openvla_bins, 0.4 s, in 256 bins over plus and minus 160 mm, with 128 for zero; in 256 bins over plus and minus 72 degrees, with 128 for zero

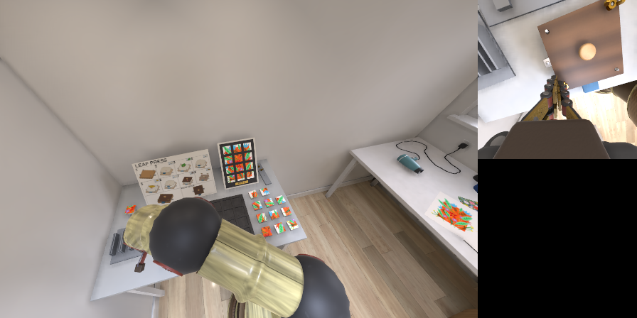R -352 446 746, -2 69 73, 100 4 -1, 0. Base. Camera 924, 1 -68 -73

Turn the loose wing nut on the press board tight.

156 125 132 128 128 128 0 128 128 128
